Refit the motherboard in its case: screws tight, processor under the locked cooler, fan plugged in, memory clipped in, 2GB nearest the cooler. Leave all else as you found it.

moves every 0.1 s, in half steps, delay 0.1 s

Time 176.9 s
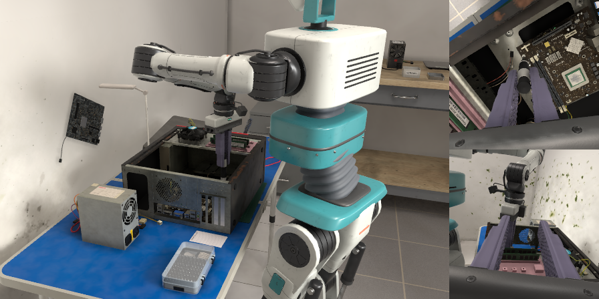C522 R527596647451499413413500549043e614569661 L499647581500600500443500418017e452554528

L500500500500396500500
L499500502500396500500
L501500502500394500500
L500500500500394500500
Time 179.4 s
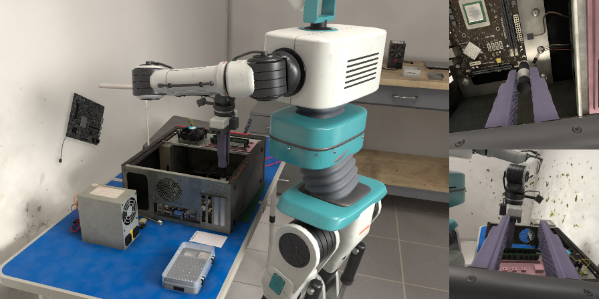C522 R527596647451499413413500549043e614569661 L499648581500600500536500593017e451566525

L500504500500508500500
L500502500500544500500
L500502500500584500500
L500502500500602500500e500480506
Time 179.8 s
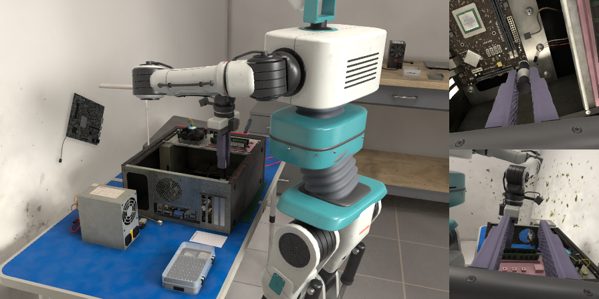C522 R527596647451499413413500549043e614569661 L499649581500600500557500582017e451566525

L502500499500604500500
L500502500500606500500
L500502500500606500500
L500500500500604500500
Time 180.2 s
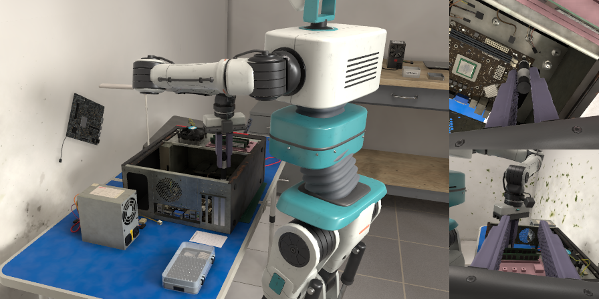C522 R527596647451499413413500549043e614569661 L499649581500600500599500516017e451562527

L499500496502604499500
L499500498502606499500e501482504
L500500500500606500500
L501502502498606501500
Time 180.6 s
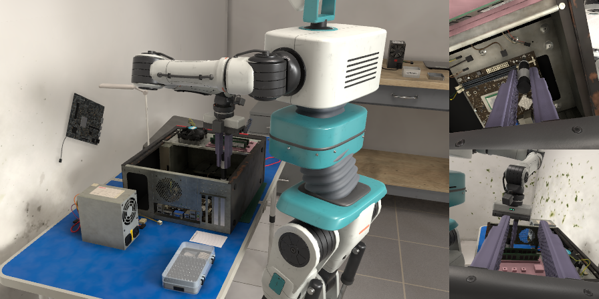C522 R527596647451499413413500549043e614569661 L499649581500600501580500441017e451559527

L498502501500606500500
L500500500500604500500
L498500501500604500500
L498500501500606500500e502484506
